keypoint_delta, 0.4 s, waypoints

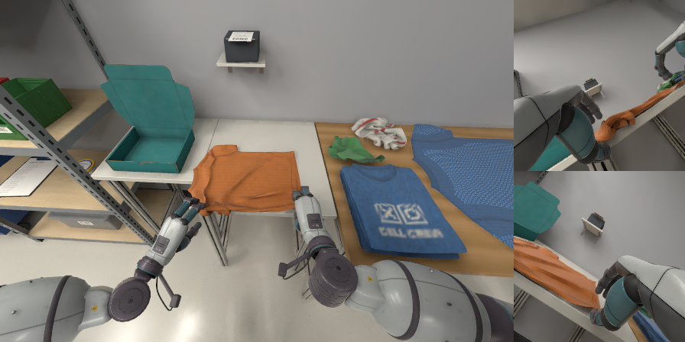R 133 543 329, -1 76 65, -1 -65 76, 34, tips 21 31 153, 30 85 154, 6 85 154. L -190 558 303, 31 53 79, -20 85 -49, 55, tips 21 -20 153, 30 -96 155, 6 -96 155. Base. Head 0 48. Camera 584, 0 74 67, 100 0 0

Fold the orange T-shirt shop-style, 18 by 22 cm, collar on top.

R500507532500503495500497502t500500500i500501500m500500500 L510509526502496502500504497t500500500i500501500 B500500500
